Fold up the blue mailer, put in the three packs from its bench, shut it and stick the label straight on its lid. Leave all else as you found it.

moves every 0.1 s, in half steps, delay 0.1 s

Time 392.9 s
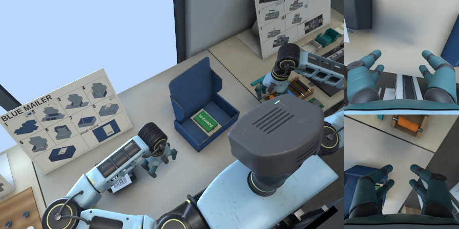C558 R582703394499600500578501438034t519475631i519525631m481525631r481475631e651665363 L475715333501600501573499569082t518549631i519451631m481451631r481549631e422662277

L357504440498490501500
L356502441499490503500
L356502441499490503500
L356502441499490503500
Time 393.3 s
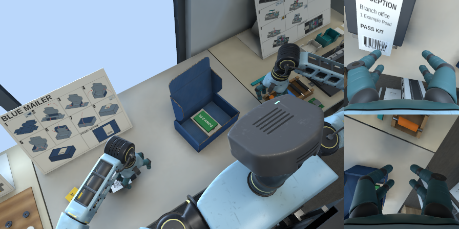C558 R582703394499600500578501438034t519475631i519525631m481525631r481475631e651665363 L449716323501600501568499573082t518549631i519451631m481451631r481549631e423664252

L356502441498490504500
L356502441498490504500
L356502441499490503500
L357502440498490501500e517504466
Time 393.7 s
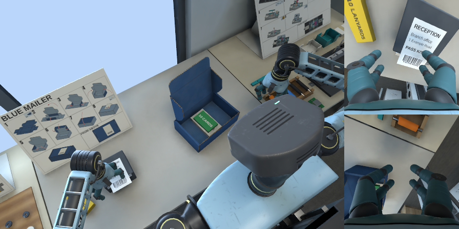C558 R582703394499600500578501438034t519475631i519525631m481525631r481475631e650665363 L428716315501600501565499576082t518549631i519451631m481451631r481549631e428664238

L360502440498492501500e512506478
L376502447499492503500e505506490
L398500457499494503500
L433500471
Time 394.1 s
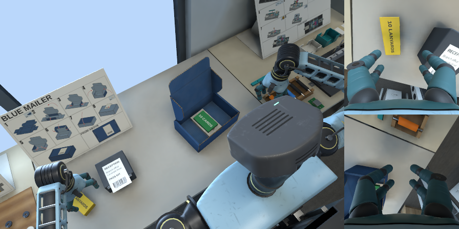C558 R582703394499600501578501438034t519475631i519525631m481525631r481475631e650666364 L405717306501600500561499579082t518549631i519451631m481451631r481549631e430665234

hold
L489500493499498503500
hold
hold
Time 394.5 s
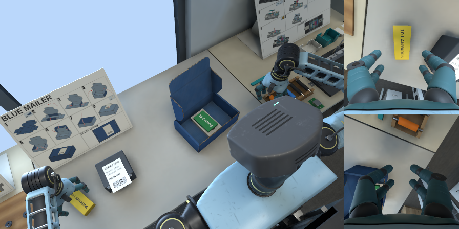C558 R582703394499600500578501438034t519475631i519525631m481525631r481475631e650666364 L397717302500600500559500580082t518549631i519451631m481451631r481549631e430665234

hold
hold
hold
L503498501
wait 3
